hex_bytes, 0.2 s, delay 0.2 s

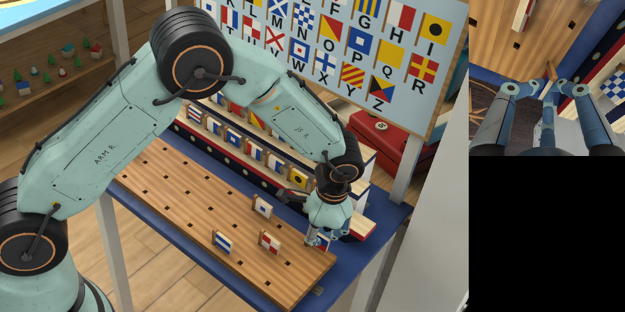R 201 906 710, 1 100 9, 66 -7 74, 4, tips 0 -13 146, 6 6 143, -5 6 144. Base. Camera 1733, 2 69 72, 100 -2 0

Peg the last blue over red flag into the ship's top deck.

84F8B46A2800800800FFF800800800800800800800800800800800800
